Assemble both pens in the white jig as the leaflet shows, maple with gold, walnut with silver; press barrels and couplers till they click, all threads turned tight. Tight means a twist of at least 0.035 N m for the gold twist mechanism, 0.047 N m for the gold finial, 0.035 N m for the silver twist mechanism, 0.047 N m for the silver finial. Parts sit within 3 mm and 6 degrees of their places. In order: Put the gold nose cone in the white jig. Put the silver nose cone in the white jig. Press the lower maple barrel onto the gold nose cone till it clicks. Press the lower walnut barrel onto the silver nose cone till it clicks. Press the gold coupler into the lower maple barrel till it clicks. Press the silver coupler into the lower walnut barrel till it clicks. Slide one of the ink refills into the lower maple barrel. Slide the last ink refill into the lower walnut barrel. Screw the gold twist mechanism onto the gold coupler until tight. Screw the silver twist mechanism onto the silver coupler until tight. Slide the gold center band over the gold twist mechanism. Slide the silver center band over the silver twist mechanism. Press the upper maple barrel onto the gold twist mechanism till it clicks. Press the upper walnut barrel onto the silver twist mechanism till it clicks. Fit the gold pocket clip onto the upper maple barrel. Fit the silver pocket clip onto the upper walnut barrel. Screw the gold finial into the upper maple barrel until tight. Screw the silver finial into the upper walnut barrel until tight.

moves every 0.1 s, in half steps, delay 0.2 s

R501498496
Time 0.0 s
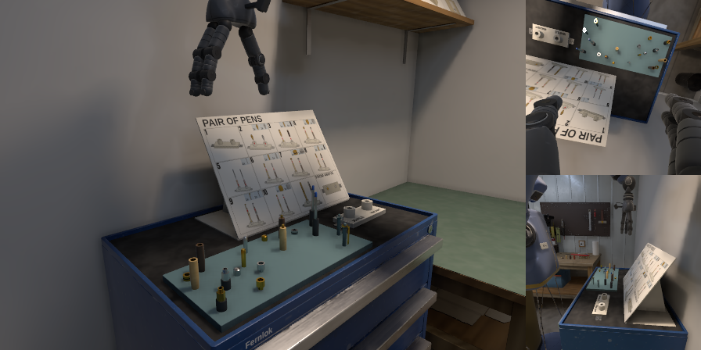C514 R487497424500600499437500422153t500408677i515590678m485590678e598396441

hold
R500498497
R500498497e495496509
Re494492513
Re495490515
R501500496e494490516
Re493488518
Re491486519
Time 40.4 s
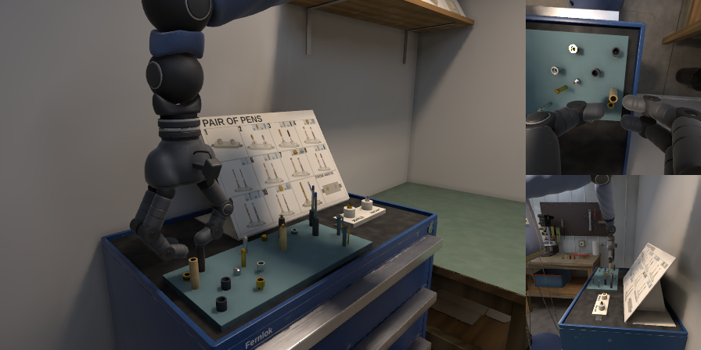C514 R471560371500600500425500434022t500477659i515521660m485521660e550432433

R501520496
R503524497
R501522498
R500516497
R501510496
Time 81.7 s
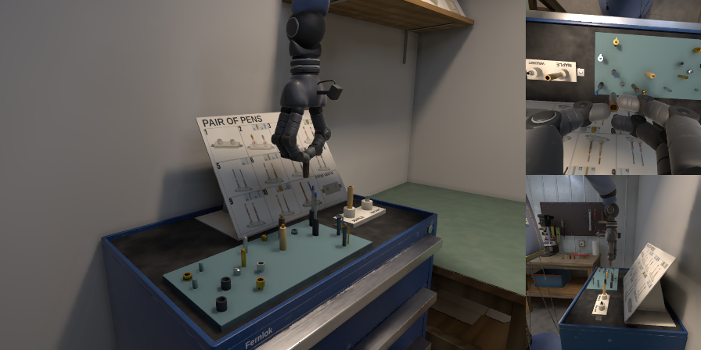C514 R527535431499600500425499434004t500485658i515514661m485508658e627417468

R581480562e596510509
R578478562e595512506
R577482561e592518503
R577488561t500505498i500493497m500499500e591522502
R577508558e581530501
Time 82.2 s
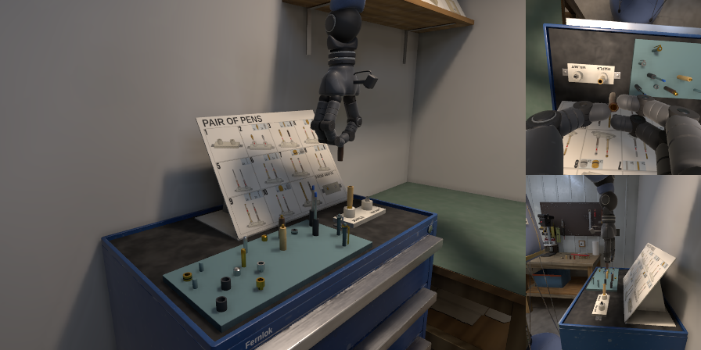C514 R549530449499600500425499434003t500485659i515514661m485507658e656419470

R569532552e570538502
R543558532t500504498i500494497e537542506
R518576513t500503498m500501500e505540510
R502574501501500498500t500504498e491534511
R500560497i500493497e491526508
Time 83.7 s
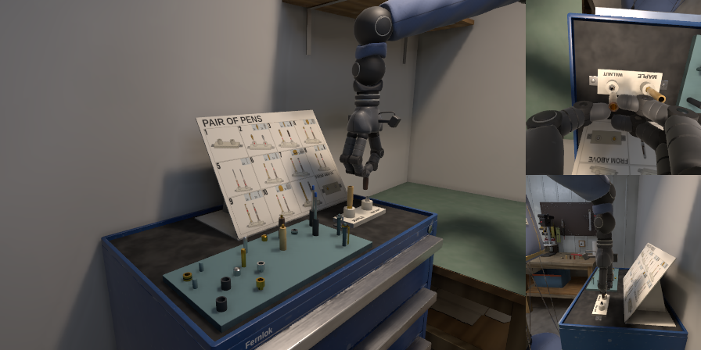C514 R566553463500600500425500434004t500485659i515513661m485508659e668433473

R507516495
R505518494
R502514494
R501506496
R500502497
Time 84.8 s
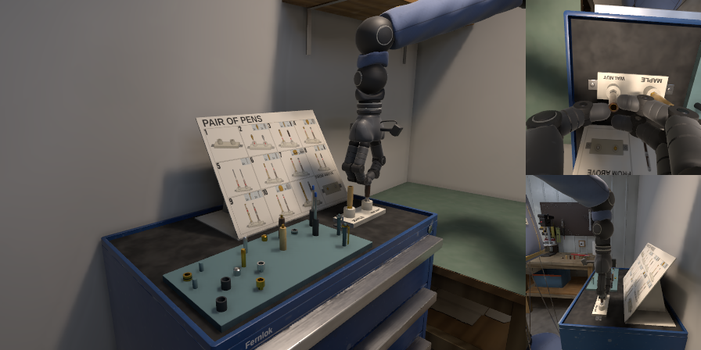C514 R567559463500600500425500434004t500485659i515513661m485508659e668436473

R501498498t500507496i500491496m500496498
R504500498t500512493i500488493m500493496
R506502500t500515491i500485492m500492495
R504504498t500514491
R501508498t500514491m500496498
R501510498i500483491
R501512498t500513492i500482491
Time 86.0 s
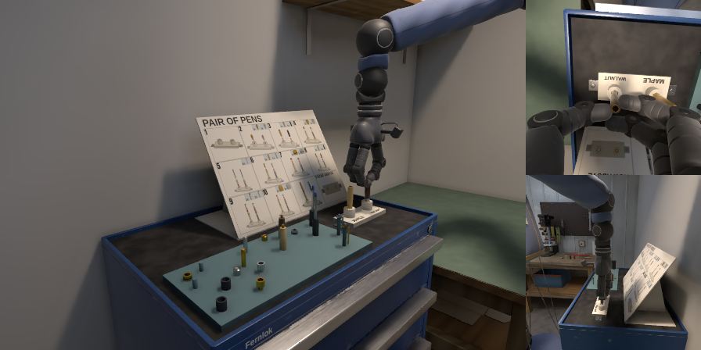C514 R567560463500600500425500434000t500487658i515515661m485500655e669437474

hold
R500502494t500506497i500490496m500499500
R498498493t500501500i500499500m500499500
Rt500498500i500501500m500502500
R498496496t500499500m500501500e500496500
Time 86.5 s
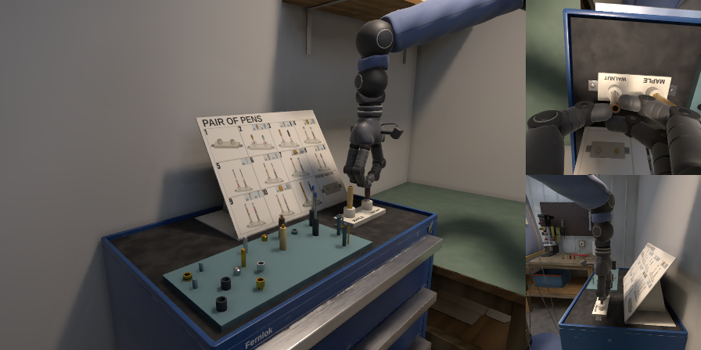C514 R567560463500600500425500434000t500487658i515515661m485500655e668437474

R501480496t500498500i500502500m500502500e500490497
R500462494t500497500i500503500m500503500
R495448488t500489501i500510499m500516502
R487442478500498500500t500492500i500507499m500517504
R468448454t500495500i500503499m500516504e466470497
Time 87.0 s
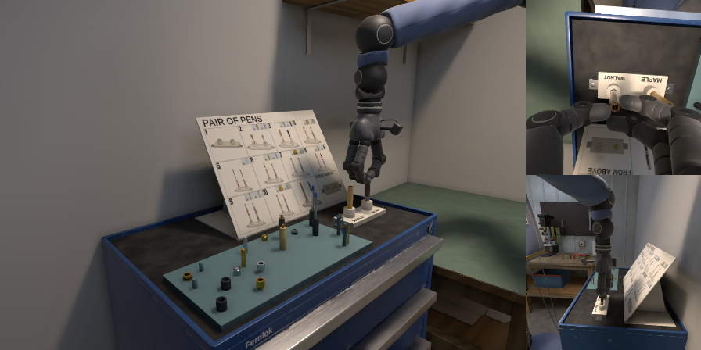C514 R567555463500600500425500434005t500484658i515518661m485503655e669434473

R450464433501496498500e439468500
R440480419i500498500e422476501
R437494414498496499500m500502501e419482502
R437500411497494500500e413488499
R438502412499494502500e413492496
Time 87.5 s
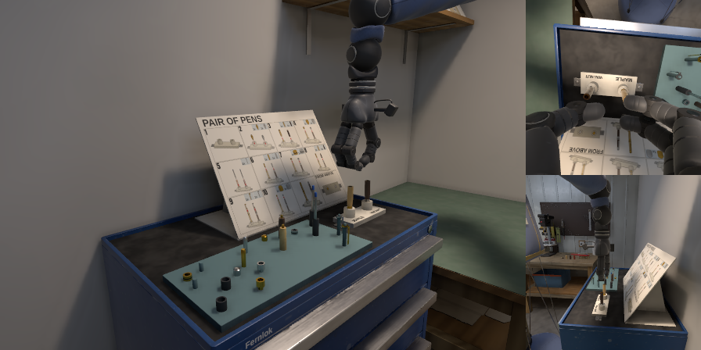C514 R555546447500600501427501432022t500477659i515522660m485520659e651425472

R437502414499494502500e409492493
R437504411499494502500e408494490
R435502410499494502500e402498485
R437504411500492500500e402498482
R437504414499492502500e408500478
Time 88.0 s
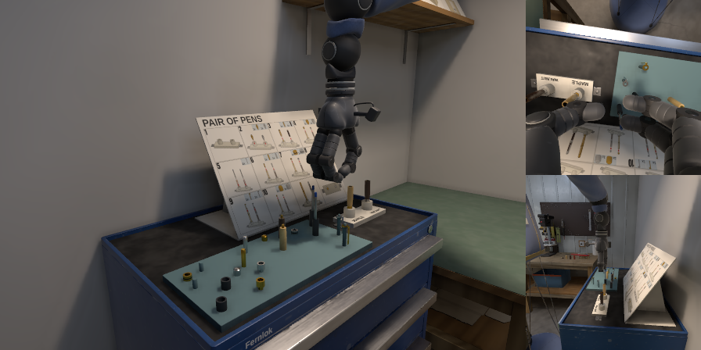C514 R537547423500600500431500427022t500477659i515522660m485521660e623422469

R438502415499494502500e409502474
R438502412499494502500e407502470
R437504411499494502500e405506466
R435504413499494502500e408504460
R435504413499494502500
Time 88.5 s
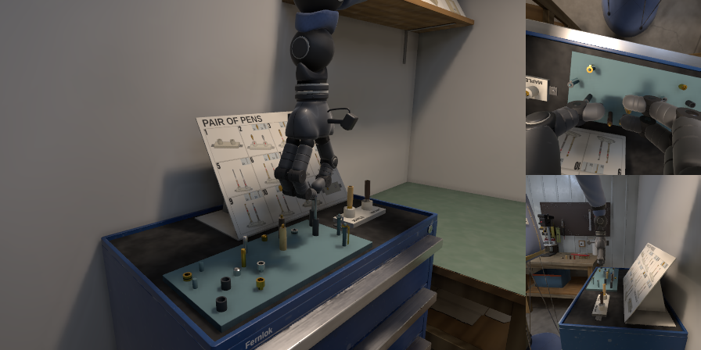C514 R521549402500600500436501424022t500477659i515522660m485521660e600420462

R437508414500496500500
R441516418500496500500
R446532425500496503500e420528458
R459548438500496503500e434538467
R475556462e455540479
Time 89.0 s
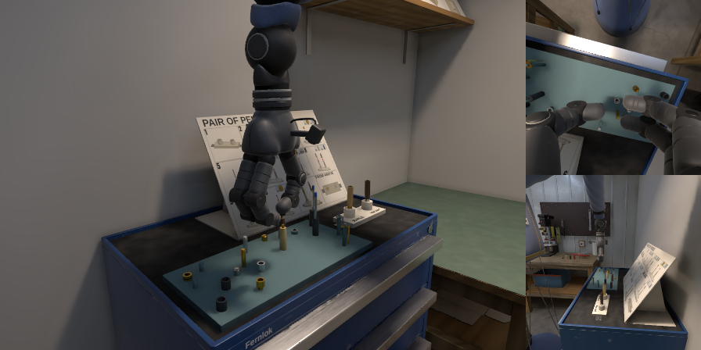C514 R502553376501600500440501420022t500477659i515522660m485521660e568424446

R490558484
R498544496
R503530497
R501514498
R500504497
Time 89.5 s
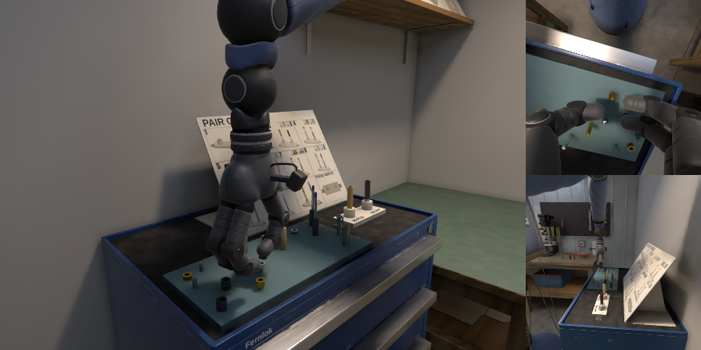C514 R497567369500600500441500419022t500477659i515522660m485521660e560433443

hold
R501498496
R503500497
R501510498
R500522500
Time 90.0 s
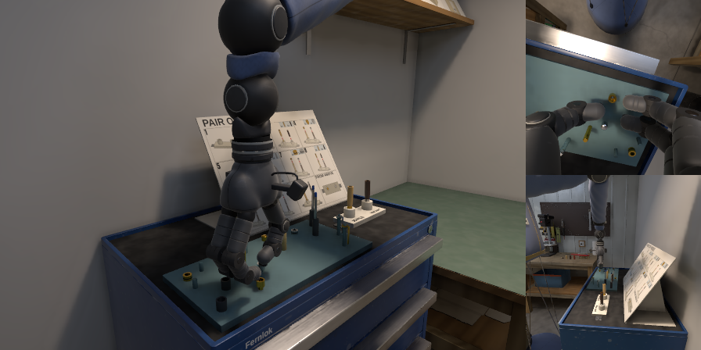C514 R497568369500600500441500419022t500477659i515522660m485521660e560434443

R500524497
R500518497
R500510497
hold
hold
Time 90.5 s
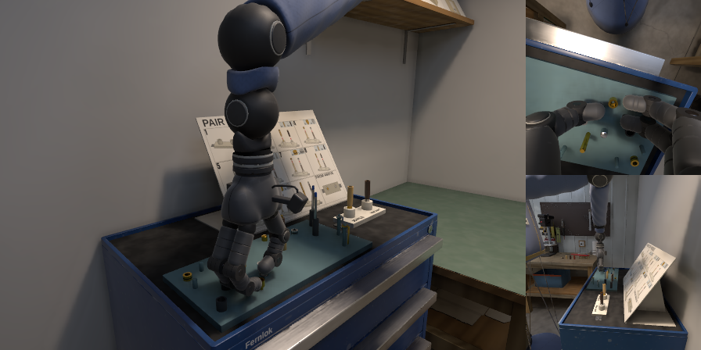C514 R497574370500600500441500419022t500477659i515522660m485521660e559438443

R501496496t500504500i500495500m500496500
Rt500505500m500495500
Rt500505500i500495500
Rt500504500i500494500m500495500
Rt500503500i500495500m500495500
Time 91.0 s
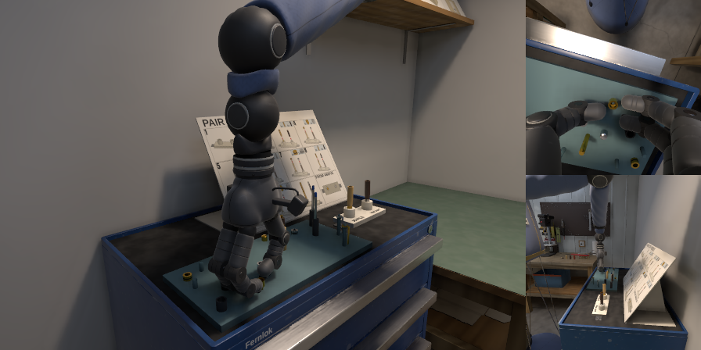C514 R497574369500600500441500419015t500481659i515518660m485518660e559438443

Rt500503500i500495500m500495500
Rt500503500i500494500m500495500
Rt500499500i500499500m500495500
Ri500500499m500495500
Rt500502498i500498498m500500499
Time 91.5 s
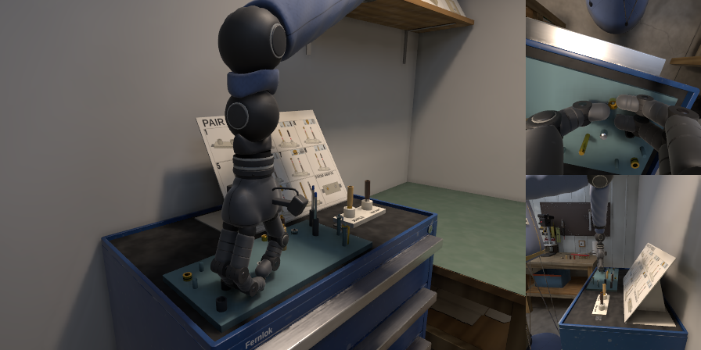C514 R497574369500600500441500419005t500484659i515512661m485511660e559438443

Rt500504498i500496498m500500499
Rt500506497i500495498m500499498
hold
Ri500494498
hold
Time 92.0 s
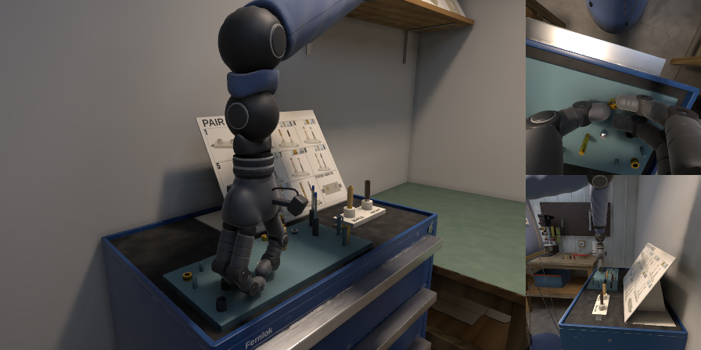C514 R497574369500600500441500419004t500484658i515513661m485508659e559438443

Rt500505498i500493497
hold
hold
hold
R500484497
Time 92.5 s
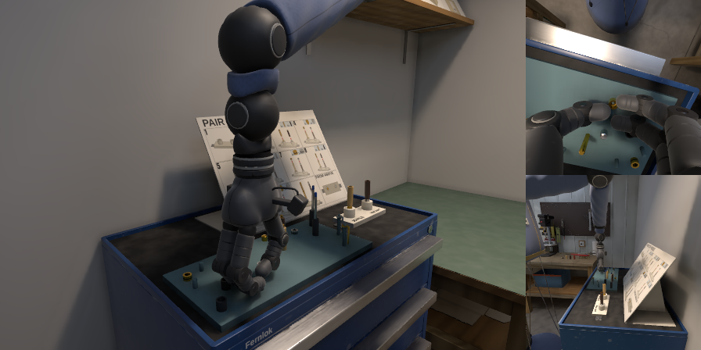C514 R497574369500600500441500419003t500485659i515513661m485507658e559438443

R503466500e512478505
R509450511e525464511
R519442524e540464521
R533442542e556462530
R540446558e571460537
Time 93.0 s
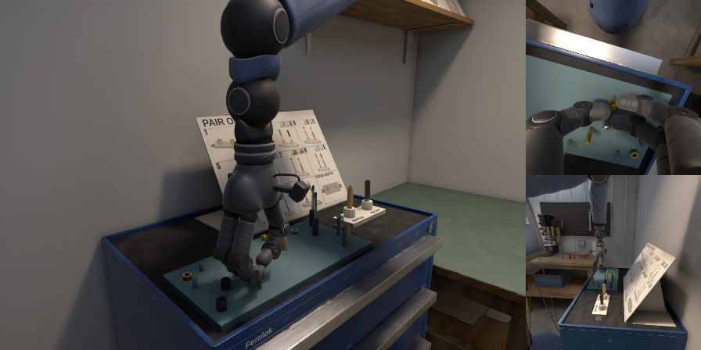C514 R498566371499600500441500419003t500485659i515513661m485507658e564431446

R548452570
R552456577
R555458577
R554460575e594480538
R552462577e595478534
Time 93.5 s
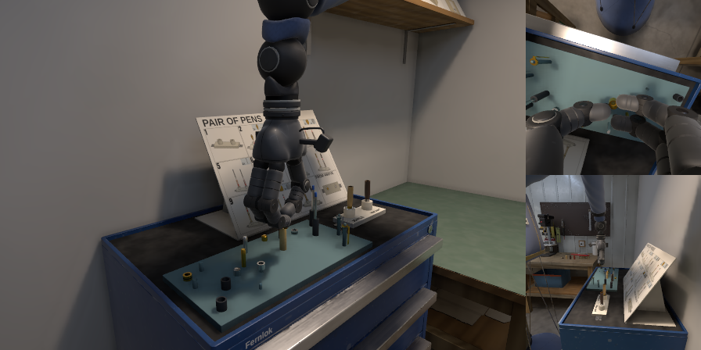C514 R511553390499600500441499419003t500485659i515513661m485507658e588422458

R554462578e596484530
R555462580e598488527
R555462577e598490524
R554460578e598488518
R554462578
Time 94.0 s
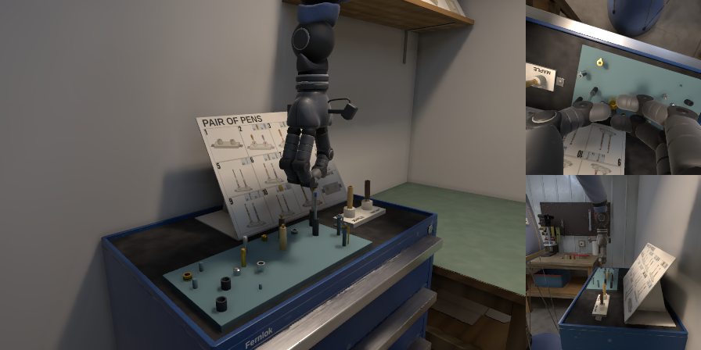C514 R525543411499600500441499419003t500485659i515513661m485507658e611418465

R554462578
R554464578e590500509
R555472580e587504506
R554484578e577512506
R544518562
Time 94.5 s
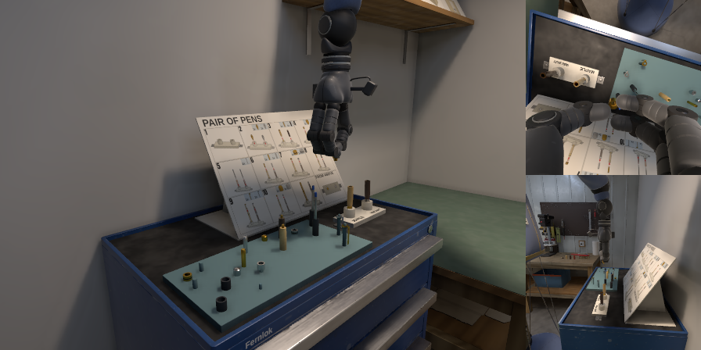C514 R542533436499600500441499419003t500485659i515513661m485507658e644416469

R528550540501500498500
R514564520
R502558504e492528509
R501544496
R502530494
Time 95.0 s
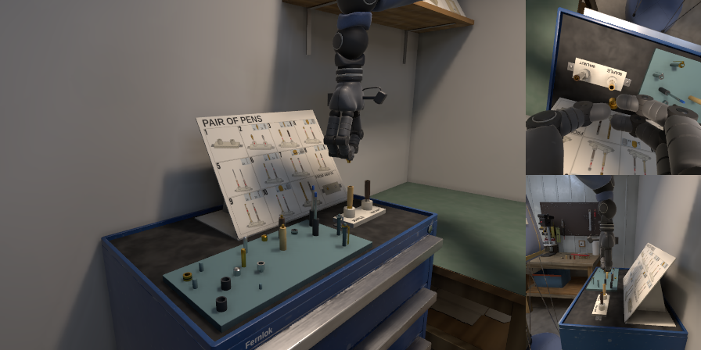C514 R550543450500600499441499419003t500485659i515513661m485507658e650424472

R502514494
hold
hold
hold
hold
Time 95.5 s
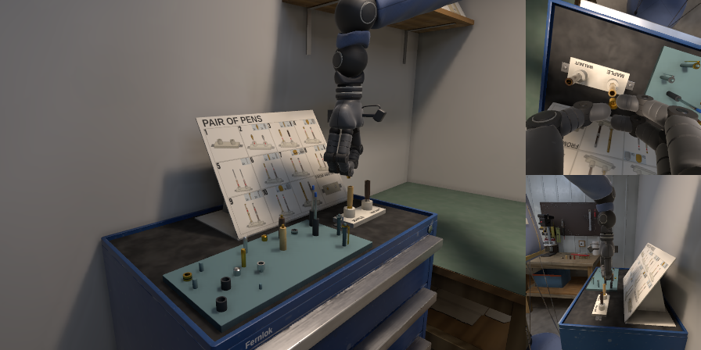C514 R551549449500600500441500419003t500485659i515513661m485507658e650426473

hold
R500500497
R503504497
R504506495
R504506495
R505508497
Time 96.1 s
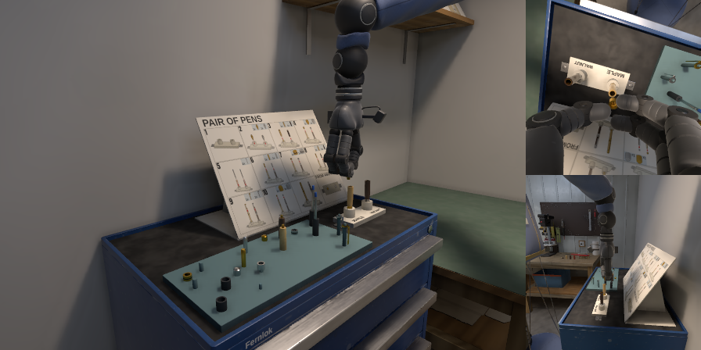C514 R551550449500600500441500419003t500485659i515513661m485507658e650427473

R505508497
R504508495
R504508495
R503506497
R500502497
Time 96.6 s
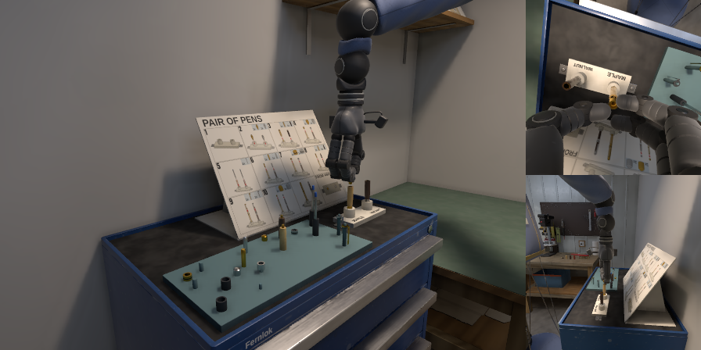C514 R552553449500600500441500419003t500485659i515513661m485507658e650429473

hold
R500498497
R500498497
R500500497
hold
hold
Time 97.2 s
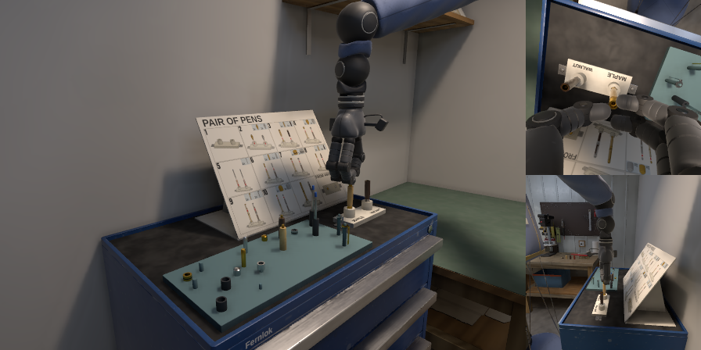C514 R552554449500600500441500419003t500485659i515513661m485507658e650429473

Rt500504498i500492495
hold
hold
hold
hold
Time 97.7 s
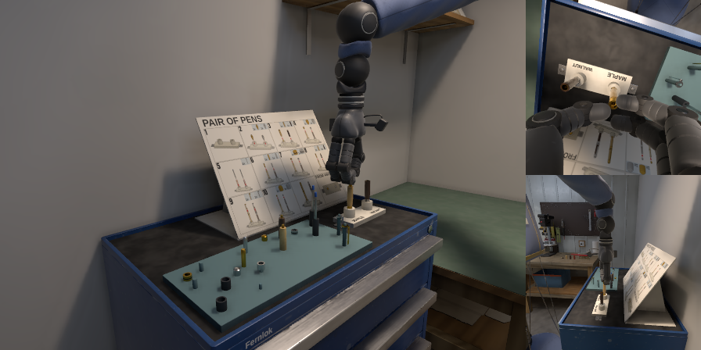C514 R552554449500600500441500419003t500485659i515513661m485507658e650429474

R502496494506500508500
R505496494511500518500
R507498495499500520500
R506498500484500515500
R502500504477500502500
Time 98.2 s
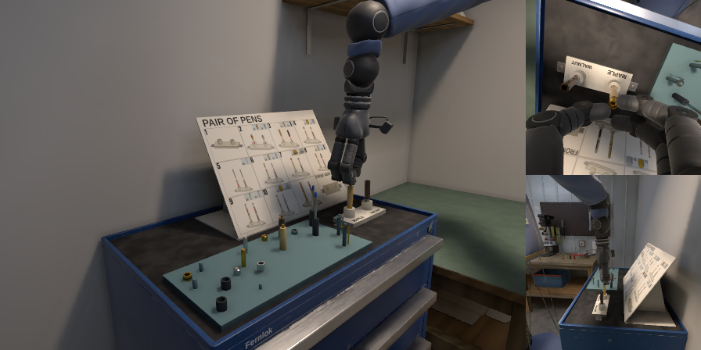C514 R552554449490599502441496419003t500485659i515513661m485507658e659432474

R496502505475498486500
R489502501484498476500
R490500496496498470500e403470498
R494500492509498471500e397464493
R496498489520498477500
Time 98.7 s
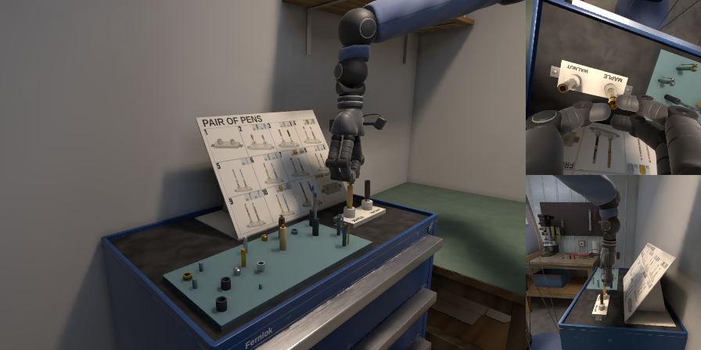C514 R551555450503599487441491420003t500485659i515513661m485507658e650431474

R501496490529498488500
R503498490531498501500
R505496491528498514500
R507496492520498523500
R510496495505498528500
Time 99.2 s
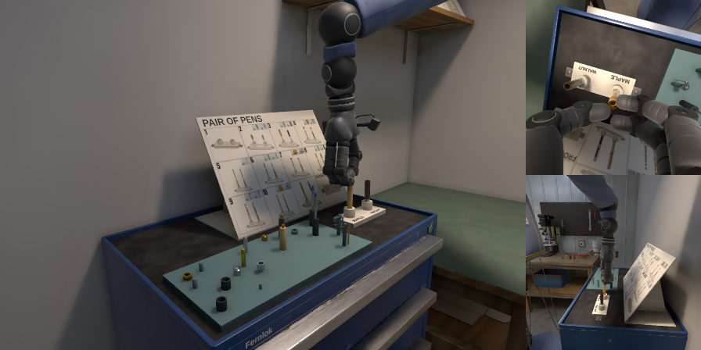C514 R552555449508599510441513420003t500485659i515513660m485507658e638425472

R507496498494498529500e610532507
R504496501484500515500
R499496502476500500500
R492498501482498490500
R493498499495498485500
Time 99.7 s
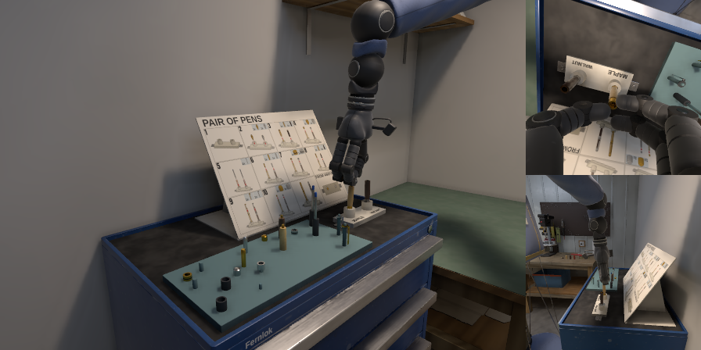C514 R552554449492600502441497420003t500485659i515513660m485507658e656431474

R495496496499500489500
hold
hold
hold
hold
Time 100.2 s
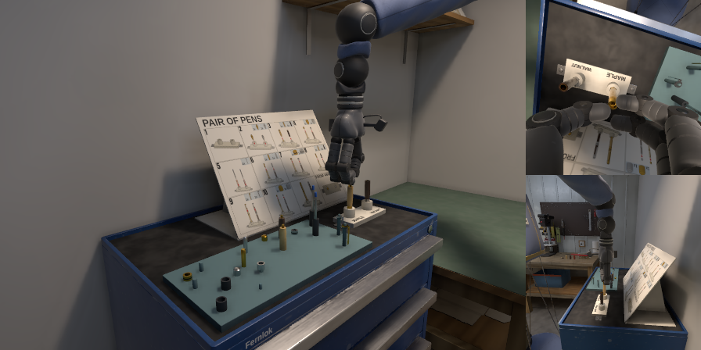C514 R552554449500600499441499419003t500485659i515513660m485507658e650429473

R498500496i500493497
hold
R500496497
hold
hold
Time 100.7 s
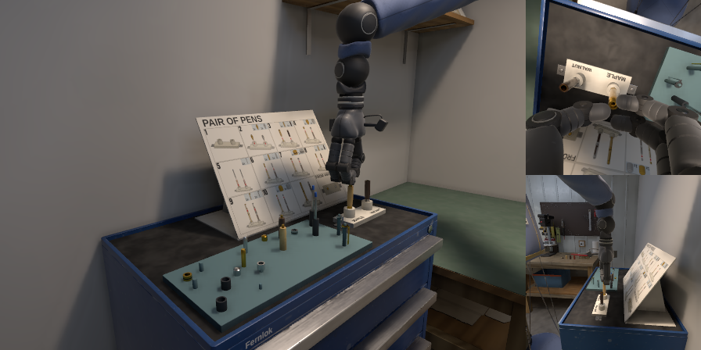C514 R552554449500600499441500419003t500485659i515513661m485507658e650429473

hold
hold
hold
R500494497
R500490497
R498484496
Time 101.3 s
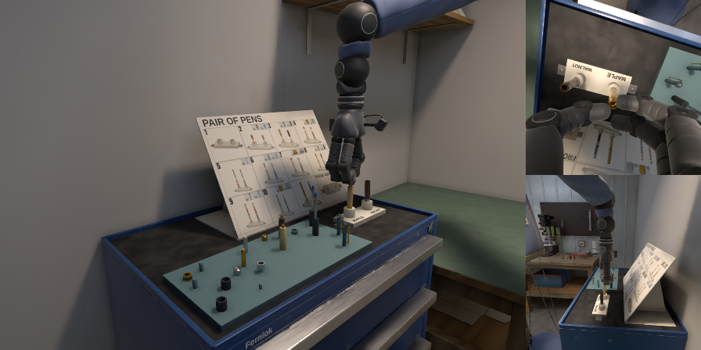C514 R552554449500600499441499419003t500485659i515513661m485507658e650429473

R495482496
R489486498
R487490500501500498500
hold
R498496496
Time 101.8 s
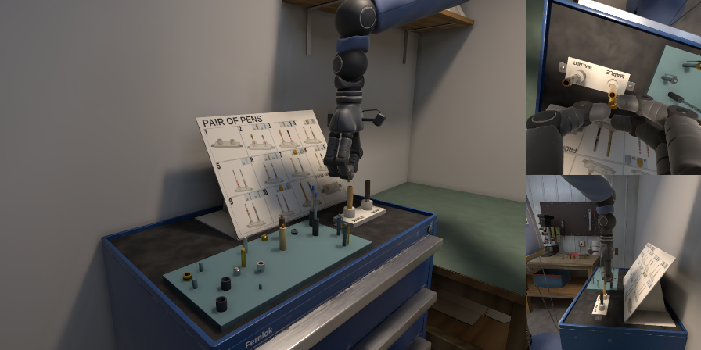C514 R550551449500600500441500419003t500485659i515513661m485507658e649428473

hold
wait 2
R504500495
R507504495
R510504495
R510504495
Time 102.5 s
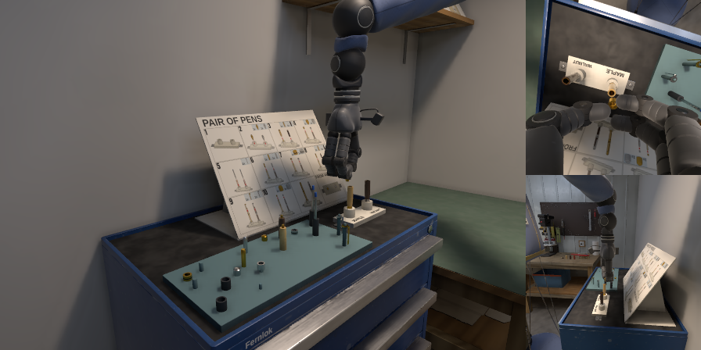C514 R550552449500600500441500419003t500485659i515513661m485507658e649428473

R507504495
R504504495
R501502496
R500500497
R500500497
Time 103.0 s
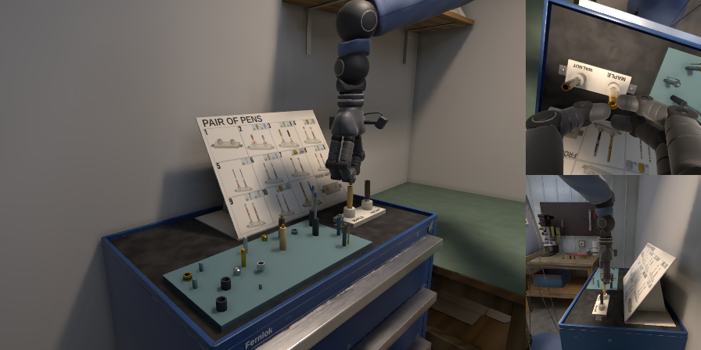C514 R552553449500600500441500419003t500485659i515513661m485507658e650429473

hold
hold
R500498497
R500500497
hold
R501500496
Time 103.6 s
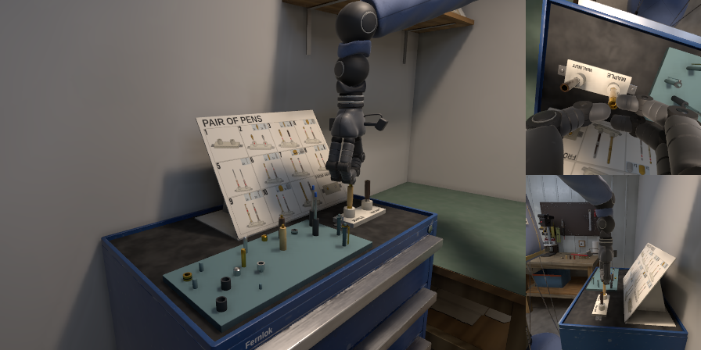C514 R552554449500600500441500419003t500485659i515513661m485507658e650429474

R500498497
R500496497
hold
hold
hold
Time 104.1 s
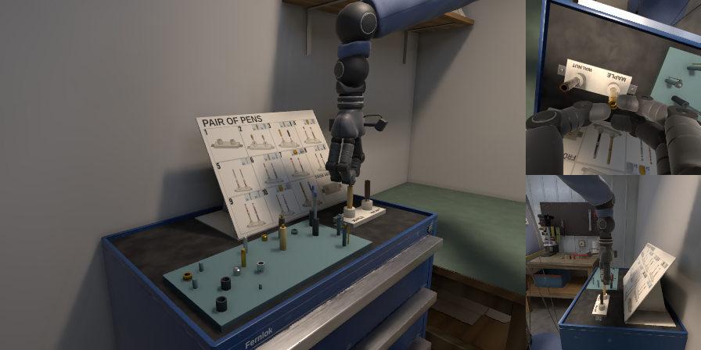C514 R552554449500600500441500419003t500485659i515513661m485507658e650430474

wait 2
R501498496
R501500496
hold
R501502498
hold
